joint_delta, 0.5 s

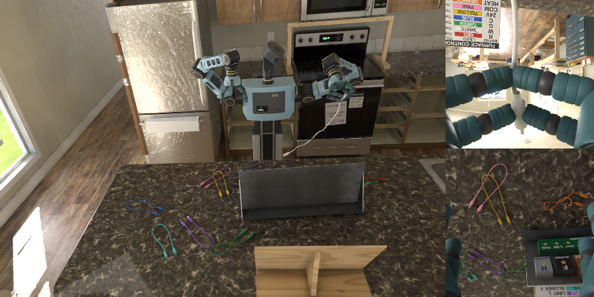R joints -17 142 57 92 -36 108 136, 362 -193 451, 0 0 -100, 0 100 0, 112, tips 19 -66 131, 19 66 131, -19 66 131, -19 -66 131. L joints 147 63 -105 105 -98 83 139, 531 322 488, 81 14 -58, -18 98 -1, 0, tips 19 1 108, 19 -11 107, -19 -10 108, -19 10 108. Torso joints 764. Base. Camera 1915 -91 1146, -84 -10 -54, -7 99 -8

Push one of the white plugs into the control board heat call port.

R500499500500500500500500t500500500i500500500m500500500r500500500 L500499500500500500500500t500489490i500517484m500520482r500481483
